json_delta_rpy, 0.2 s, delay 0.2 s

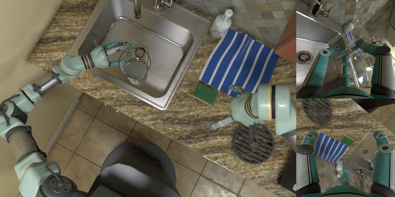R 505 -129 312, 0 0 -100, 0 100 0, 142, tips 0 -82 147, 71 41 147, -71 41 147. L 585 323 127, 77 -62 -16, 0 -26 97, 30, tips 0 41 146, 9 -3 144, -17 -9 146. Camera 318 73 1042, 13 8 -99, 47 -88 -1

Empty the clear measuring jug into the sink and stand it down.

{"left": {"position": {"x": 8.1, "y": 37.1, "z": 3.3}, "rotation": {"roll": 1.6, "pitch": -0.4, "yaw": 5.8}}}
